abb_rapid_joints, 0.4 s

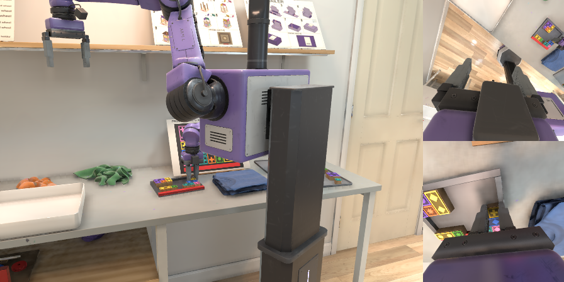R joints 71 32 81 90 48 85 57, 486 -107 32, 0 0 -100, -33 -94 0, 24. L joints 159 -16 -48 83 63 -114 -6, 442 409 539, 0 0 -100, 0 -100 0, 94. Torso joints 830. Base. Camera -539 753 526, 70 -67 -23, -69 -72 0
T_ROB_R: MoveAbsJ [70.6,31.7,81.1,90.2,47.8,84.9,57.5], vmax, fine, tool0;
T_ROB_R: g_MoveTo 24.4;
T_ROB_L: MoveAbsJ [158.8,-15.6,-48.4,83.4,63.4,-113.7,-5.9], vmax, fine, tool0;
T_ROB_L: g_MoveTo 94.0;
Set_torso [830.0];
Set_base [0.0,0.0,0.0];

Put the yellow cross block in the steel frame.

T_ROB_R: MoveAbsJ [71.0,31.8,81.2,90.6,48.0,85.3,57.4], vmax, fine, tool0;
T_ROB_R: g_MoveTo 39.4;
